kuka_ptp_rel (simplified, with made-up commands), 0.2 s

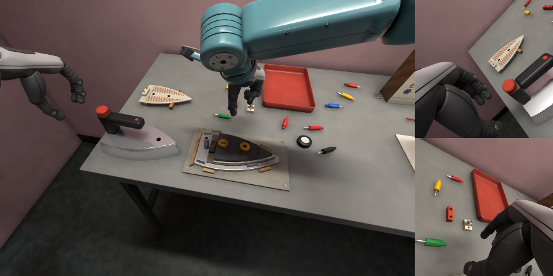R joints 126 19 -111 99 78 -97 130, 572 -132 881, 1 1 -100, 60 -80 0, 29, tips 15 16 124, 15 77 126, 6 44 74. L joints 100 63 -68 118 75 -76 34, 546 245 937, 0 0 -100, -94 35 0, 38, tips 15 -20 125, 24 -73 126, 7 -74 126. Torso joints 159. Base. Camera 213 -8 1205, 63 -7 -77, -10 -99 0

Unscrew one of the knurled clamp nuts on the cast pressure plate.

R: PTP_REL {A1 3.87, A2 -4.39, A3 -2.54, A4 1.74, A5 14.56, A6 -4.14, A7 20.70}
R: GRIP(29.1)
L: PTP_REL {A1 -0.06, A2 0.02, A3 -0.06, A4 -0.01, A5 -0.04, A6 0.08, A7 -0.01}
